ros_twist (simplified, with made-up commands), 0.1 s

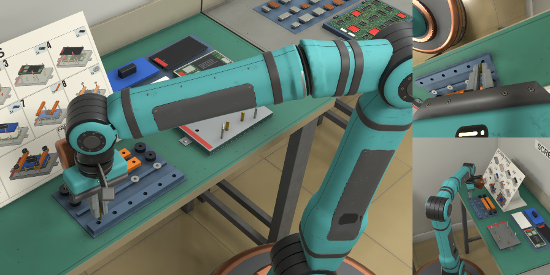R 273 412 49, 0 0 -100, 0 100 0, 7. Camera -451 742 984, 57 -46 -68, -58 -81 6

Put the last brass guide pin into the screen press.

twist: {linear: {x: 0.073, y: -0.193, z: 0.036}, angular: {x: 0.00, y: 0.00, z: 0.00}}
gripper: {position: 0.000}
